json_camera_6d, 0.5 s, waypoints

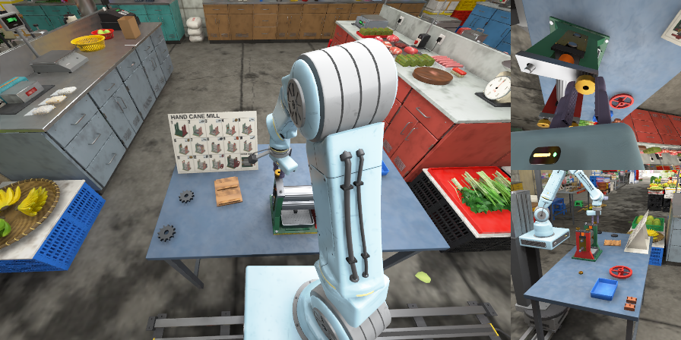R 78 -2 700, 0 65 76, -52 -65 56, 27. Base. Head 0 49. Camera 779, 0 -65 -76
{"arm": {"position": [0.078, -0.002, 0.700], "rotation": [-0.856, 0.394, -0.335, -0.517, -0.646, 0.562], "gripper": 0.027}, "base": [0.000, 0.000, 0.000], "head": [-0.002, 0.860]}

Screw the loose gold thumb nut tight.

{"arm": {"position": [0.094, -0.003, 0.699], "rotation": [-0.819, -0.433, 0.377, 0.574, -0.617, 0.538], "gripper": 0.018}, "base": [0.000, 0.000, 0.000], "head": [-0.003, 0.860]}
